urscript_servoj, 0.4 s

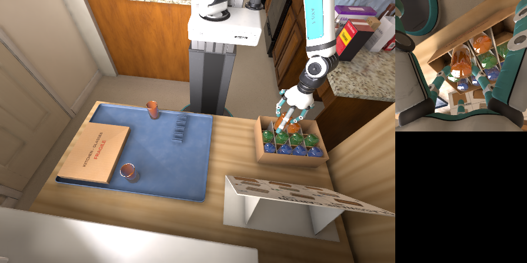R joints -44 41 103 1 35 36, 438 373 954, 0 0 -100, 99 15 0, 158, tips 0 -118 127, 111 -36 129, 18 26 153, -69 95 129, -29 -9 153. Torso joints 806. Base. Camera 986 47 1552, -56 -6 -83, -14 99 2
servoj([-0.7754, 0.7180, 1.8024, 0.0095, 0.6190, 0.6199])
rq_move(0)
set_thumb([0.000, -0.118, 0.127])
set_index([0.111, -0.036, 0.129])
set_middle([0.018, 0.026, 0.153])
set_ring([-0.069, 0.095, 0.129])
set_little([-0.029, -0.009, 0.153])
set_torso([0.806])
set_base([0.000, 0.000, 0.0000])

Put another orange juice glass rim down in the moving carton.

servoj([-0.7755, 0.7868, 1.7887, 0.0099, 0.5639, 0.6195])
set_index([0.111, -0.036, 0.130])
set_middle([0.013, 0.022, 0.152])
set_little([-0.024, -0.006, 0.151])
set_base([0.000, 0.000, 0.0001])
